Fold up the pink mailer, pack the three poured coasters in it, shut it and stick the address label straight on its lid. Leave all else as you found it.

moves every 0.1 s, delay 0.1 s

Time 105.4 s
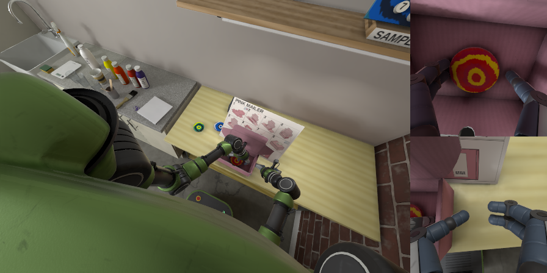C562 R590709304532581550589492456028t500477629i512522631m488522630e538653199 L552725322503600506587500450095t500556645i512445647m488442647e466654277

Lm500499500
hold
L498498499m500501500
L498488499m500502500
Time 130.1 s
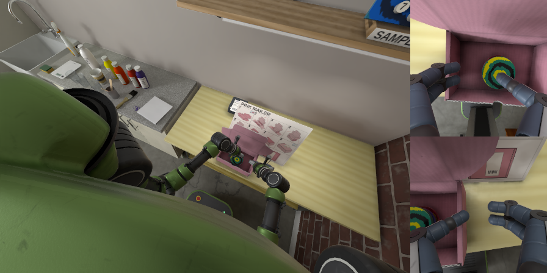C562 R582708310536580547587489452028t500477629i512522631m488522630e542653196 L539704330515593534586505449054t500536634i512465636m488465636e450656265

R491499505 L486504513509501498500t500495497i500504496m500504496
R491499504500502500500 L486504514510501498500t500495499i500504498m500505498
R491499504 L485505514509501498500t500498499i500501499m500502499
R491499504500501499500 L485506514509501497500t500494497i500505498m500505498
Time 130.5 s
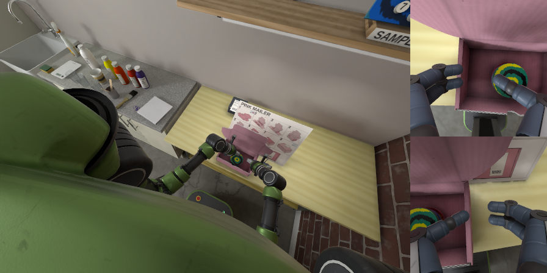C562 R579708311537581546586489451028t500477629i512522631m488522630e544653196 L535705335517589542585508448045t500531630i512469631m488469631e447655262

R491499505 L485506514509500497500t500495500i500505500m500505500
R491499504500501499500 L485507514509500498500
R491501504 L486508514509500498500t500497502i500504501m500504501
R493508502501501501500 L490513510506501497500t500499500i500501500m500501500
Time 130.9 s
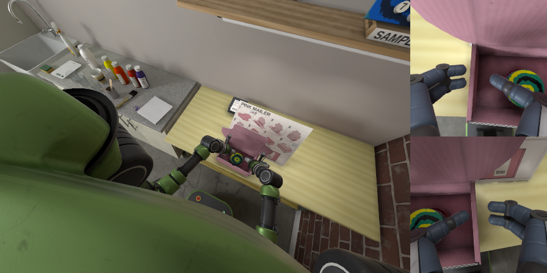C562 R577708313539580546585488450028t500477629i512522631m488522630e546653196 L530707340520583552585511449034t500525629i512474631m488475630e445655258

R496517501502501503500 L494519504502500496500t500495498i500504499m500503499
R499520500502500504500t500503499i500497499m500498499 L497521501499500496500t500498500i500502500m500502500
R500520499502500504500t500503500i500496500m500497500 L499520499498500496500t500496499i500503499m500503500
R500517499502500503500t500502499i500498499m500498499 L499518499t500498501i500503500
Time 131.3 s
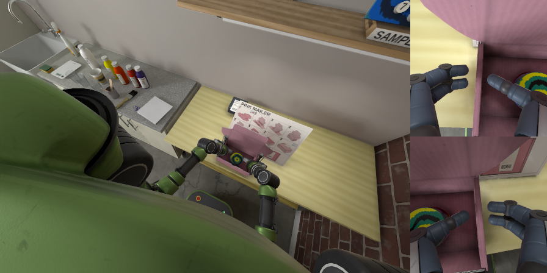C562 R575712314537581546585490449027t500478629i512521631m488522630e546653197 L528712342524581554585509449028t500522629i512477630m488477630e444655257

R500516499502500502500t500506497i500496498m500495498 L500516499499500497500t500497500i500505500m500504500
R500511499t500501500i500499500m500499500 L499511499t500499500i500501500m500501500
R500505500501500501500t500504498i500496499m500497499 Lt500495498i500504499m500504499
Rt500499502i500500501m500500501 Lt500499500i500502500m500502500
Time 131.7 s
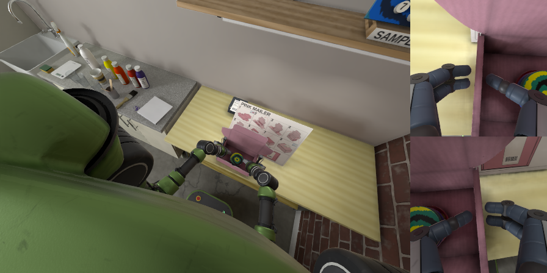C562 R575718314535581548586494449018t500482628i512518630m488518629e546653197 L528718342526581553586505449022t500519629i512480630m488480630e445655257

Rt500502500i500499500m500499500 Lt500498500i500502500
R499500499t500501502i500498501m500499501 L500500499t500499502i500502501m500502501
Rt500503501i500496501m500496501 Lt500496501i500504501m500504501
Rt500503501i500496501 Lt500496501i500504501m500504501
Rt500504500i500495500m500496500 Lt500495500i500505500m500505500
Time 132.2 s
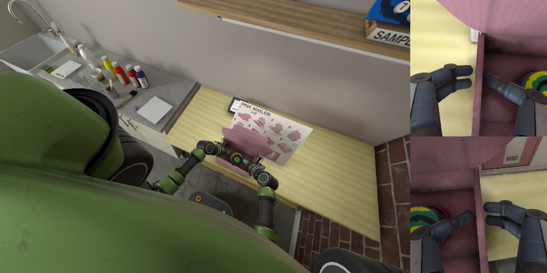C562 R575718314534581548586495449014t500484629i512515630m488516630e546653198 L528719342526581553586505449015t500516629i512484631m488483631e445655257

Rt500505500i500499500m500495500 Lt500495500i500505500m500505500
Rt500505500i500501499m500495500 Lt500495500i500506500m500505500
Rt500499500m500495500 Lt500499499i500501499m500501499
Rt500503497i500495498m500498498 Lt500495496i500504497m500504497
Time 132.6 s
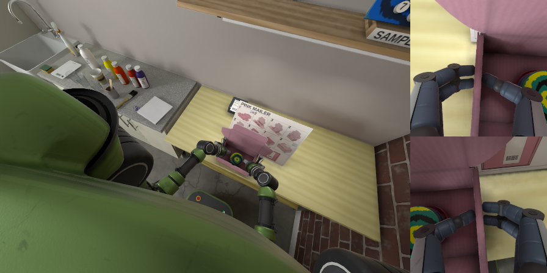C562 R575718314534581548586495449007t500488630i512513631m488512631e546653198 L528719342526581553586505449007t500512630i512488632m488488631e445655257

Rt500508494i500492497m500494496 Lt500490493i500508495m500507496
Rt500512492i500490496m500492495 Lt500488492i500510494m500509495
hold
R500497499t500510494 L500497499i500510495
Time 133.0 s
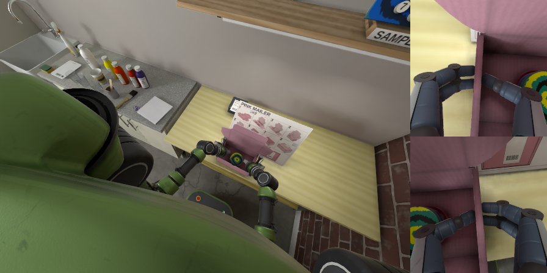C562 R575718314534581548586495449005t500489628i512511630m488511630e546653197 L528719342526581552586505449005t500510629i512488631m488489630e445655257

R500491499m500492496 L499491499
R499484499 L498484498
R495483497500497500500 L494483494500498500500
R491486495500495500500 L489485490500496500500
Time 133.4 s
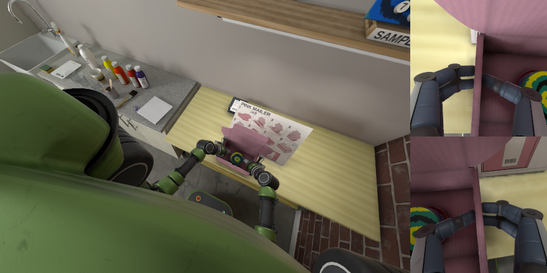C562 R575716314534581548586495449004t500490628i512511630m488511630e545653197 L528716342526581553586505449004t500510629i512488630m488489630e444655256

R488491493500494500500 L484491484500494500500
R488495494500494500500 L482495482500494500500
R491497495 L486497486
L492498492500498500500
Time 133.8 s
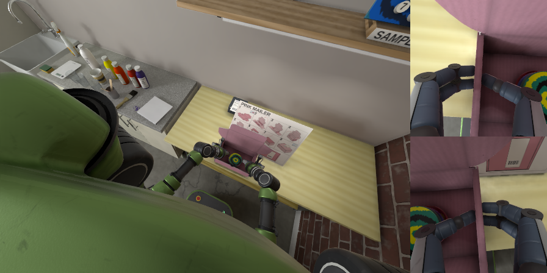C562 R572713312531581550588494453004t500490628i512511630m488511630e545652195 L524713338523581554588505454004t500510629i512488630m488489630e440653252

R498499499500499500500 L498499497
hold
hold
hold
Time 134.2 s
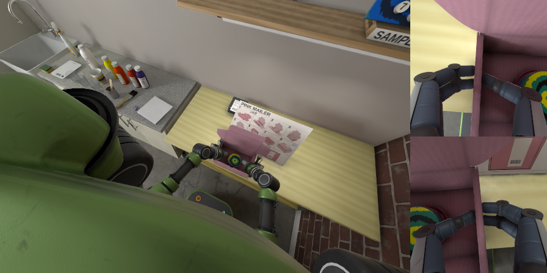C562 R571713312530581551589494455004t500490628i512511630m488511630e545652194 L522713337522581554589505455004t500510629i512488630m488489630e438653250

B500502500
B500509499
B501520497
B501531496
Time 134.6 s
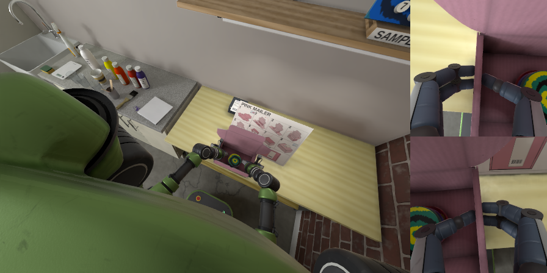C562 R570713312530581551589495455004t500490628i512511630m488511630e544652195 L521713337522581554589506455004t500510629i512488630m488489630e438653250

B501541495
B501549494
B502556492
B502561492
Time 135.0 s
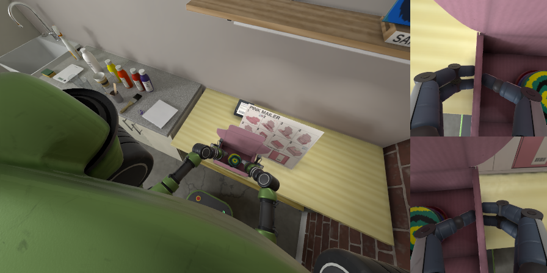C562 R570713312530581551589494455004t500490628i512511630m488511630e547652193 L521713337522581554589505455004t500510629i512488631m488489630e440653249

B502565492
Rt500509495i500491495m500492495 B503567492
B503568491
B502566491
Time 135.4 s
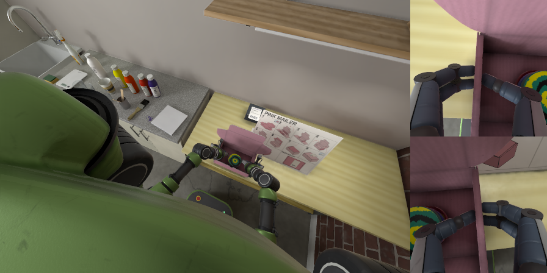C562 R571713312530581551589495455004t500490628i512511630m488511630e545652195 L522713337522581554589505455004t500510629i512488631m488489630e438653250

B502563492
B502558493
B502552493
B501543494
